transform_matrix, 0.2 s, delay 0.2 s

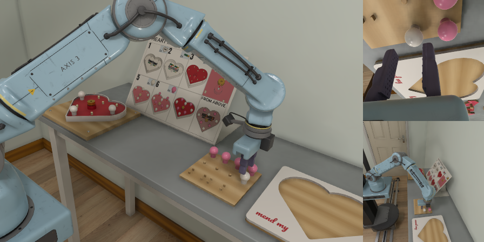R 542 -369 867, -1 -1 -100, 100 -3 -1, 34. Base. Camera -73 -570 1303, 73 50 -47, 60 -80 6
matrix: 0.027 1.000 -0.006 0.542 1.000 -0.027 -0.006 -0.369 -0.006 -0.006 -1.000 0.867; gripper: 0.034
base: 0.000 0.000 0.000

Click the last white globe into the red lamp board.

matrix: 0.027 1.000 -0.006 0.541 1.000 -0.027 -0.006 -0.368 -0.006 -0.006 -1.000 0.843
